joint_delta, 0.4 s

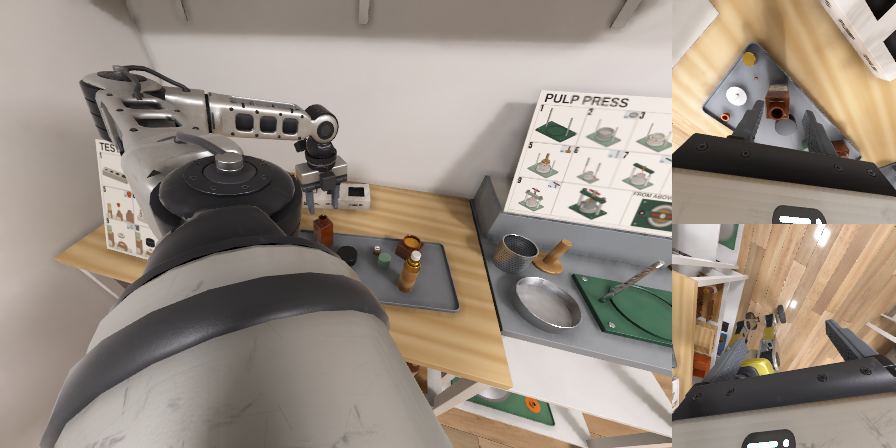R joints -4 122 31 125 -50 91 -135, 292 -279 362, 0 0 -100, 0 -100 0, 110. L joints 80 116 -94 114 88 -77 -89, 218 529 134, 0 1 -100, 100 5 0, 54. Torso joints 478. Base. Head 68 43. Camera 71 76 516, 27 68 -69, 93 -38 0

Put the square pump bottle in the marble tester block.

L494500492521500510536500 B500500500 E500500
